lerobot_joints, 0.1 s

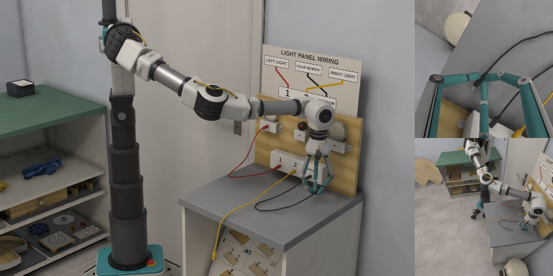R joints 60 38 -60 55 65 -84 -122, 679 -441 47, 1 0 -100, -69 72 -1, 7, tips 0 -14 198, 6 4 197, -7 5 197. Torso joints 500. Base. Camera 101 -2185 927, 10 93 -35, 99 -11 0
{"j1.pos": 60.4, "j2.pos": 38.0, "j3.pos": -60.3, "j4.pos": 55.3, "j5.pos": 64.9, "j6.pos": -84.4, "j7.pos": -121.6, "grip.pos": 4, "thumb_x.pos": 0.0, "thumb_y.pos": -13.9, "thumb_z.pos": 198.3, "index_x.pos": 5.8, "index_y.pos": 4.4, "index_z.pos": 197.5, "middle_x.pos": -6.6, "middle_y.pos": 4.5, "middle_z.pos": 197.2, "t1.pos": 500.1, "forward.pos": 0.0, "left.pos": 0.0, "turn_left.pos": 0.0}

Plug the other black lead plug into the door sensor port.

{"j1.pos": 58.0, "j2.pos": 45.3, "j3.pos": -57.9, "j4.pos": 72.6, "j5.pos": 67.0, "j6.pos": -88.6, "j7.pos": -114.7, "grip.pos": 0, "thumb_x.pos": 0.0, "thumb_y.pos": 0.1, "thumb_z.pos": 194.2, "index_x.pos": 1.4, "index_y.pos": -4.4, "index_z.pos": 194.7, "middle_x.pos": -3.7, "middle_y.pos": -4.2, "middle_z.pos": 194.8, "t1.pos": 500.0, "forward.pos": 0.1, "left.pos": 0.1, "turn_left.pos": 0.0}
